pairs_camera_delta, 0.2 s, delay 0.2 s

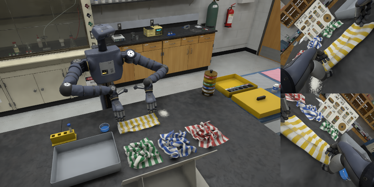R -136 182 1342, 11 91 40, 39 33 -86, 35, tips 15 22 124, 21 72 125, 4 72 125, -13 72 122, -27 74 109. L 68 133 1402, 7 92 39, -10 -38 92, 34, tips 15 -22 124, 21 -72 125, 4 -71 125, -13 -72 122, -28 -74 109. Base. Camera 899, -5 -85 -52

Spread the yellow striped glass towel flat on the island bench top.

R: position x=+0 y=+14 z=+8 grip=-1 thumb thumb_x=+0 thumb_y=+0 thumb_z=+0 index index_x=+0 index_y=+0 index_z=+0 middle middle_x=+0 middle_y=+0 middle_z=+0 ring ring_x=+0 ring_y=+1 ring_z=+0 little little_x=+0 little_y=+0 little_z=+0 | L: position x=+1 y=+14 z=+8 grip=+1 thumb thumb_x=+0 thumb_y=+0 thumb_z=+0 index index_x=+0 index_y=+0 index_z=+0 middle middle_x=+0 middle_y=+0 middle_z=+0 ring ring_x=+0 ring_y=+0 ring_z=+0 little little_x=+0 little_y=+1 little_z=+0 | base forward=+0 left=+0 turn_left=+0.0
